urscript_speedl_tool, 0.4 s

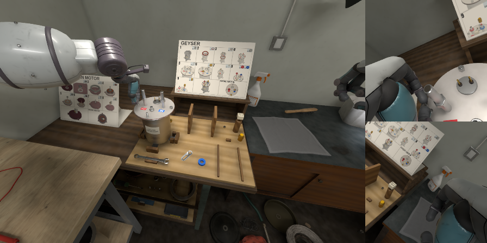R 472 212 329, -1 100 0, -1 0 100, 11, tips 24 36 133, 26 80 136, 9 54 93. L -215 339 559, 0 100 0, 16 1 -99, 0, tips 24 -43 133, 27 -71 136, 9 -56 79. Base. Head 11 40. Camera 583, 0 64 77, 100 0 0

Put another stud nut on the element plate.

speedl(in_tool([0.000, 0.000, 0.000, 0.00, 0.00, 0.00]), a=5) # right
rq_move(231) # right
set_thumb([0.000, 0.000, 0.000]) # right
set_index([0.000, 0.000, 0.000]) # right
set_middle([0.000, 0.000, 0.000]) # right
speedl(in_tool([0.001, -0.001, 0.024, 0.00, 0.02, 0.00]), a=5) # left
rq_move(255) # left
set_thumb([0.000, 0.000, 0.000]) # left
set_index([0.000, 0.000, 0.000]) # left
set_middle([0.000, 0.000, 0.000]) # left
set_base([0.000, 0.000, 0.000])
set_head([0.00, 0.00])
